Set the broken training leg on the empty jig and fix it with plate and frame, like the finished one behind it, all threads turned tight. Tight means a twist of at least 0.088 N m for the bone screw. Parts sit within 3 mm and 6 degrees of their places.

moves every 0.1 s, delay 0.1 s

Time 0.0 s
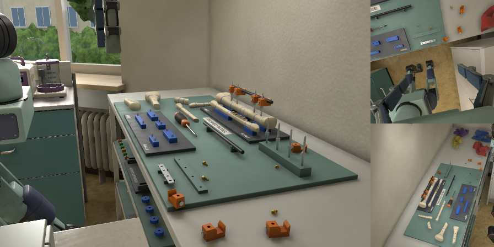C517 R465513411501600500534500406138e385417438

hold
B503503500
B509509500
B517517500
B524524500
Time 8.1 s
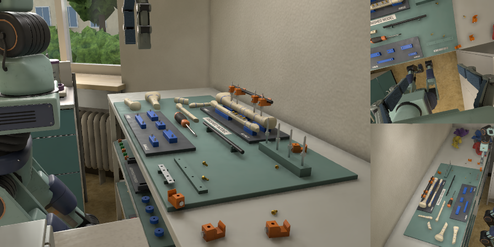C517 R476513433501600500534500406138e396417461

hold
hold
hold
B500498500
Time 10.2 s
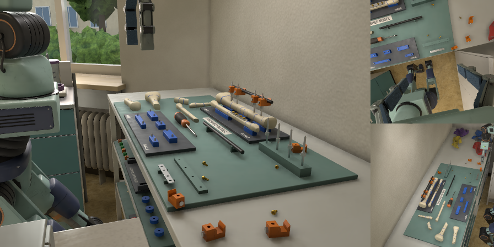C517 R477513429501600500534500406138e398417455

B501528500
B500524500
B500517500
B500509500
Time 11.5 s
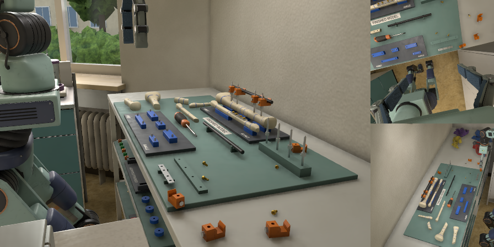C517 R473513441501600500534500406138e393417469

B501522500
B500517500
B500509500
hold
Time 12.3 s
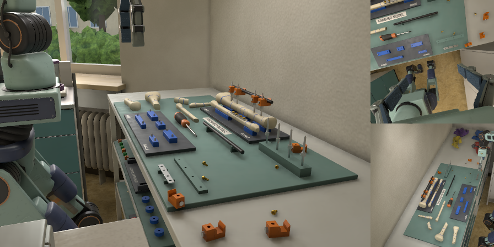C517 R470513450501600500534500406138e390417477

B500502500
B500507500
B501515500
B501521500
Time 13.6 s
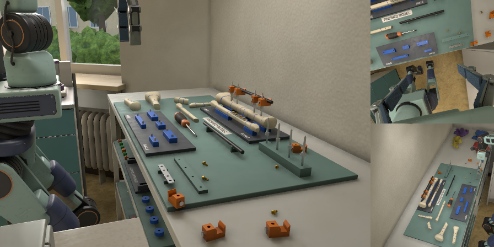C517 R467513460501600500534500406138e387417487

B492505500
B479513500
B467520500
B464522500
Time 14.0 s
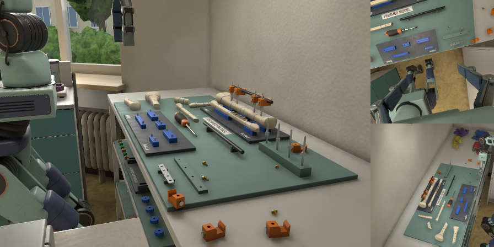C517 R461513461500600500534500406138e383417488

B470518500
B483510500
hold
hold
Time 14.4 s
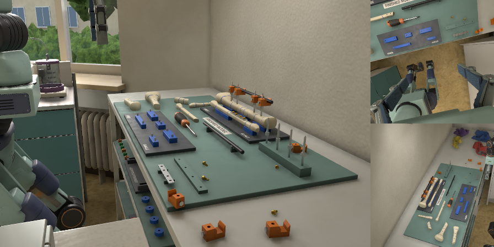C517 R447513464501600500534500406138e368417491

hold
hold
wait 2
B500499500
B501494500
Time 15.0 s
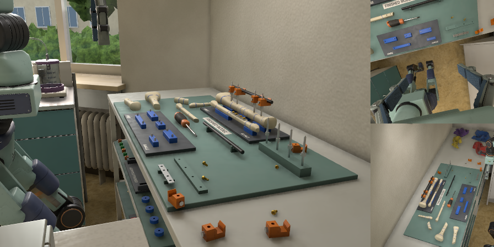C517 R449513463501600500534500406138e369417490

B502486500
B503481500
B503481500
B503487500
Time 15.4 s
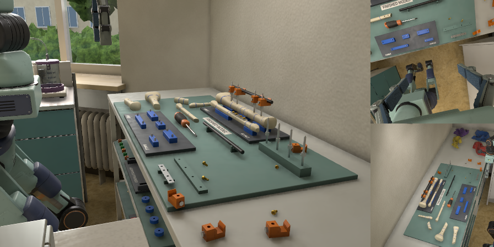C517 R451513459501600500534500406138e371417486

hold
hold
hold
hold
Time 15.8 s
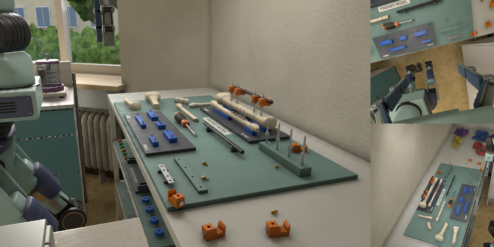C517 R453513456501600500534500406138e373417483

hold
hold
R503503511500501500500
R508508523500503500460
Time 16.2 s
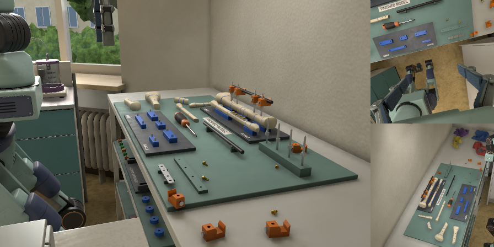C517 R453513456501600500534500406138e373417483

R513513538499505499460
R516516549499507499460
R518518555499509499460
R519519557500510498460
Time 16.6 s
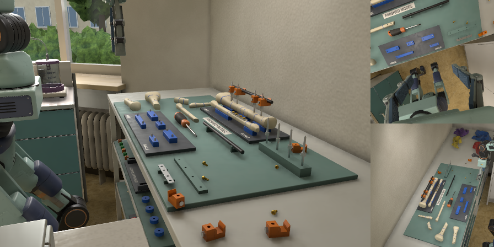C517 R459519475501600499525498403108e375417483

R519519557500511498460
R518519557500512498460
R519519557500513498460
R520519558500514497460
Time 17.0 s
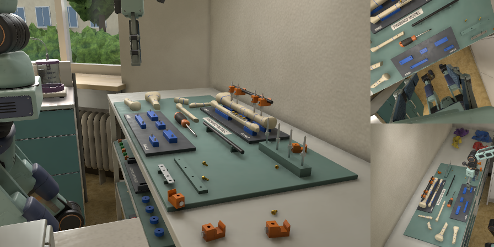C517 R466527500503600497508497400082e386418484

R520519559500514497500
R519519558500514497500
R520519557500514497500
R520519558501514497500
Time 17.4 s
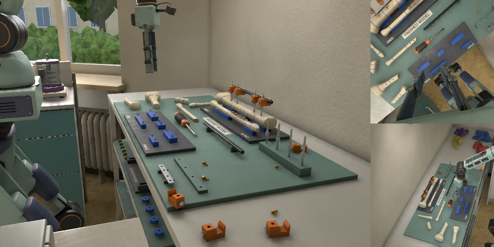C517 R474536525505600495487495401048e402422490

R520519557501514496500
R519519556500514496500
R519519556500514497500
R520519557501513497500
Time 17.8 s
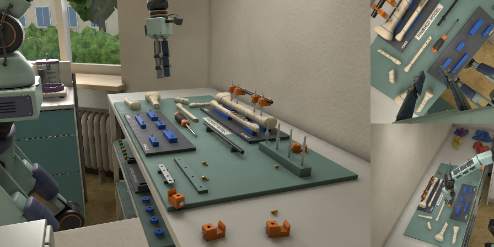C517 R482544551508599493466496406048e418430503

R520518556501512496500
R520518556501511496500
R520520557501510497500
R520522554500509497500
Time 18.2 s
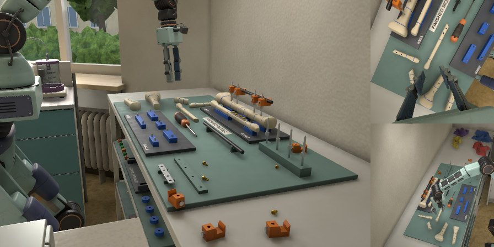C517 R490552576510599491449498414048e428444520

R518524549500507497500
R515524540501505498500
R510520526501503498500
R506515512501502498500
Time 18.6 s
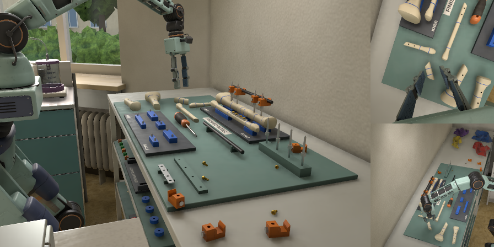C517 R496563596511599490441498420048e434466537

R503508504
hold
hold
hold
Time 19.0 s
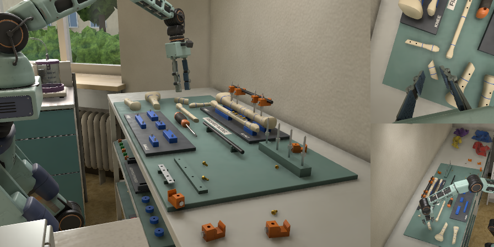C517 R497566598512599490440500420048e435471540

hold
hold
hold
R500508501
R499517502501500500500
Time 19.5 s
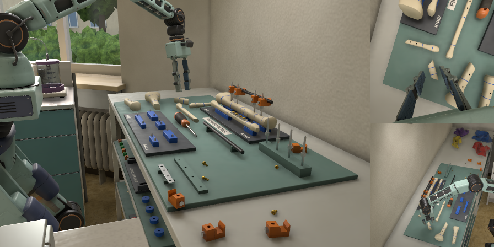C517 R497566598512599491440500420048e435470540

R499524502
R499525501e506512501
R499522500
R500515500
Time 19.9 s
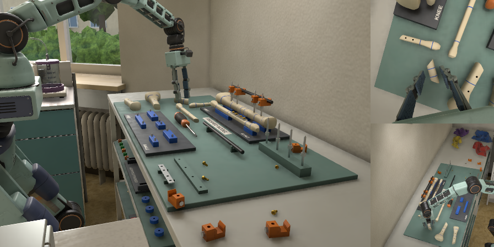C517 R497576599512599491440500420048e437475541

R500507500
hold
hold
R500500500500500500464
R500500500
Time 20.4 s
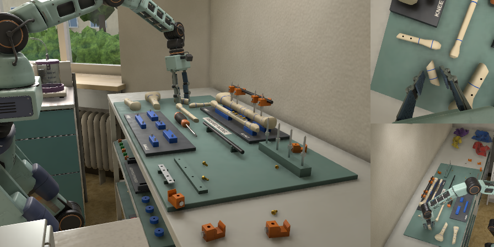C517 R497579599512599491440501420048e437477541

hold
hold
hold
hold
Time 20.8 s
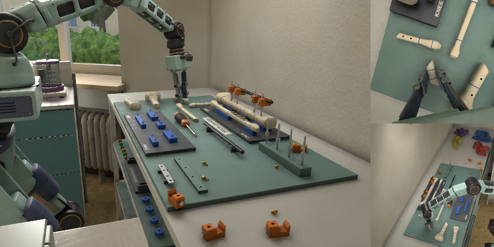C517 R497579599512599491440501420024e437477541

hold
hold
R500491499
R499482496
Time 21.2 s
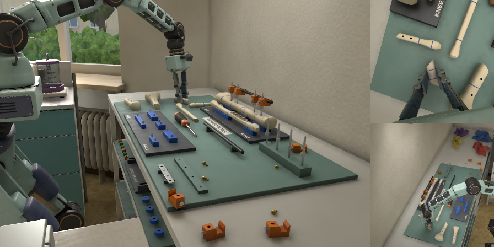C517 R497579599512599491440501420023e437477541

R497475484500502501500
R494474470500504501500
R492478456500506501500
R490485447500508500500
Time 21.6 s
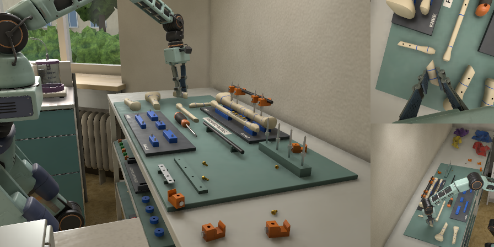C517 R496570592512599491437501422023e436465536

R490491442500511501500
R489493442499512501500
R489495443499512501500
R490495444499513501500
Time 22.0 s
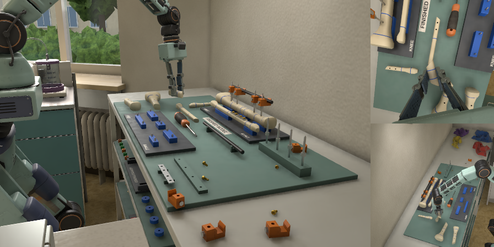C517 R492565568510599490426501432023e431448523

R490495444499513501500
R490495444499513501500e490480474
R489495443499513500500e490481473
R489495444499512500500e489483476
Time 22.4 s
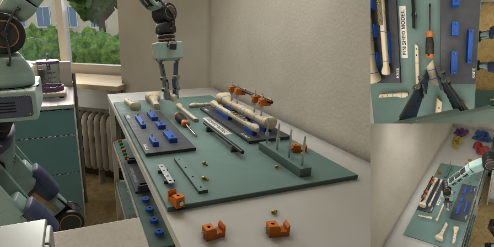C517 R488563543508599488415501448023e426438512

R489497443499511500500e488486478
R490498445499510501500
R491502450499508501500
R493506460499506500500
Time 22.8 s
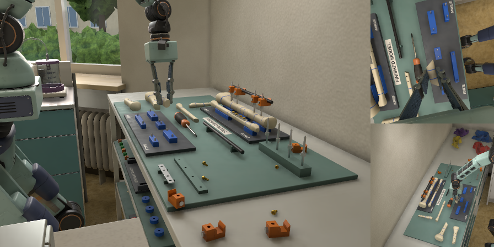C517 R483561518506599487407500463023e421431501

R495510473
R498511487500501500500
R500507495500501500500
hold
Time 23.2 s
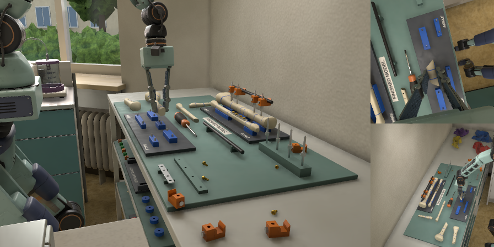C517 R481565505505599486405501468023e421431497

hold
R500500501
hold
hold
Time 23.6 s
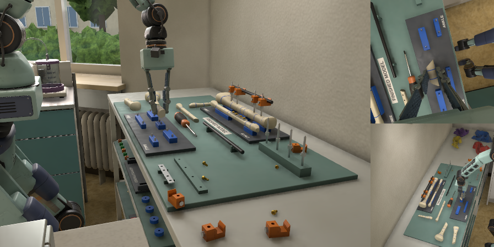C517 R481565505505599486405500469023e421431498

hold
R500501500
R500503500
R500504500
R500504500
R500504500
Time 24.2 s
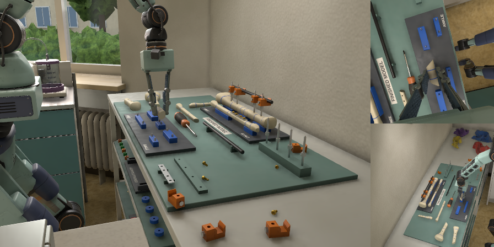C517 R481567505505599486405500469023e422431498

R500504500499499500500
R500505500
R500505501
R500505500
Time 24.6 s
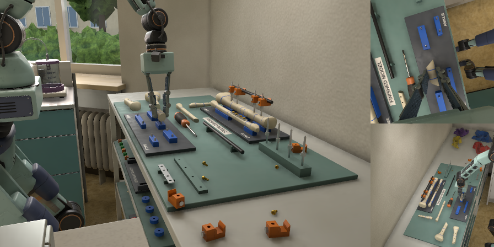C517 R481569505505599485405500468023e423432499

R500504500
R499503500
R499503500
R500503500
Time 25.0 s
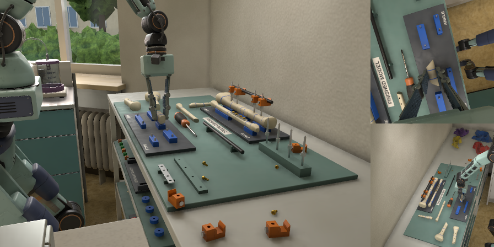C517 R481570505505599485405500468023e424433499

R500503499
R500503499
R499503500
R499503500
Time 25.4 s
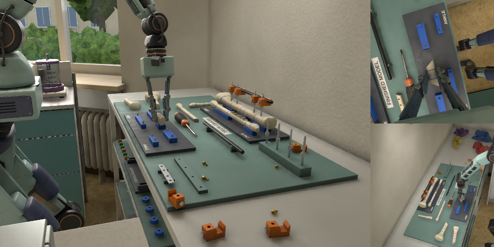C517 R481572505505599485405500468023e425434500

R499502500500500501500
hold
hold
R500500500
hold
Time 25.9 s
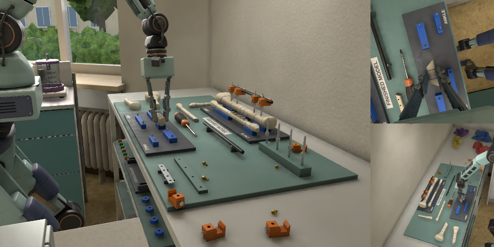C517 R481572505505599485405500468023e426434500

hold
hold
R500500500500500500513
hold
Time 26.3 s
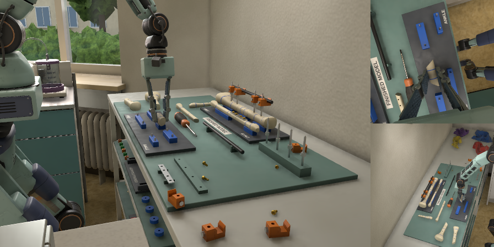C517 R481572505504599485405500468023e426434500

hold
hold
hold
hold
R500492500
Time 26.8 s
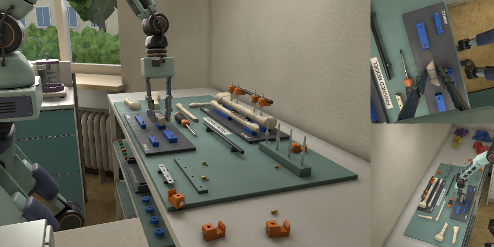C517 R481572505504599485405500468036e426434500

R499483501
R499475504
R498473512501501500514
R496476531503501500500
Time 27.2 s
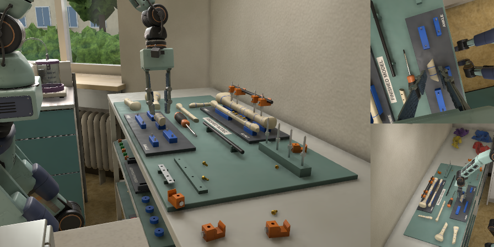C517 R481564506505599486405500468036e421431498

R493483550504501501500
R492492560505502502500
R492499564507503502500
R492502564508503502500
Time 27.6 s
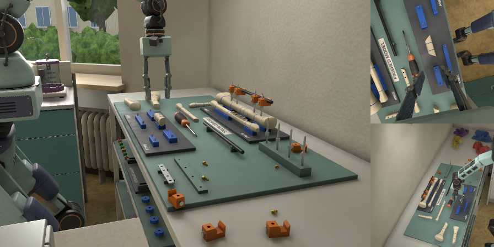C517 R477558528503600492404500471050e417430502

R491502564508503502500
R491502563509503502500
R491502564509503502500e509510513
R492503564508503502500
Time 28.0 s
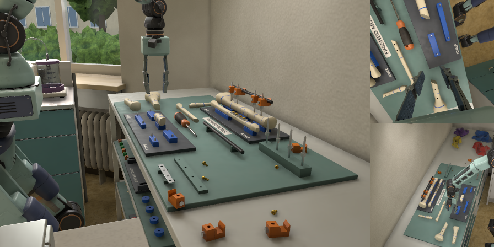C517 R473559557499600504403500476050e420433510

R492505561508502502500
R493509556507502501500
R494512546505502501500
R496514532
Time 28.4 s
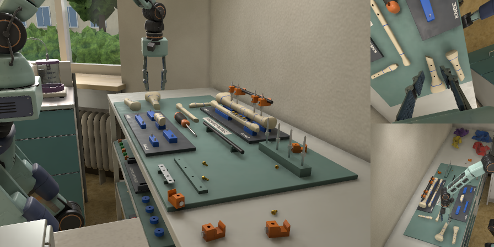C517 R469561582497599514402500479050e424440518

R498513517502500500500
R500508506
hold
hold
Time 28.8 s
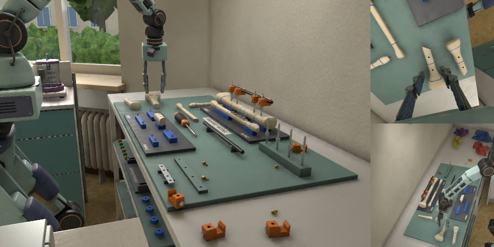C517 R469566589496599516402499479050e426445524

hold
hold
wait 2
R499508500
R499517500
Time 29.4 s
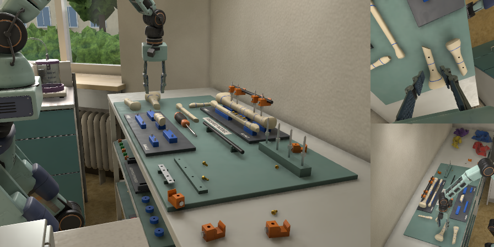C517 R469566589496599516402500479050e426444524

R500524500
R500525500
R500521500
R500515500
